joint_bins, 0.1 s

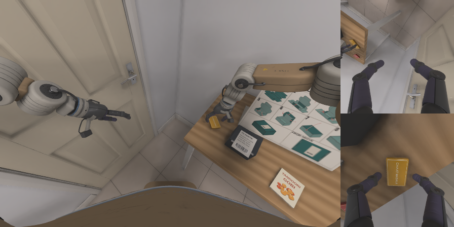R joints 94 25 -119 78 -60 5 50, 467 -259 897, 8 1 -100, -8 100 0, 71, tips 0 -44 146, 0 44 147. L joints 104 60 -103 134 -55 -10 69, 376 213 1042, 36 -40 -84, 13 92 -38, 60, tips 0 39 146, 0 -39 147. Torso joints 571. Base. Head 0 52. Camera 94 1 1434, 62 0 -79, 0 -100 0

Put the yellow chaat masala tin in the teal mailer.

125 127 127 125 130 127 127 143 128 128 128 128 128 128 128 128 128 128 128 128 128 123 128 128 128 128 128 128 128 128 128 128 128 128
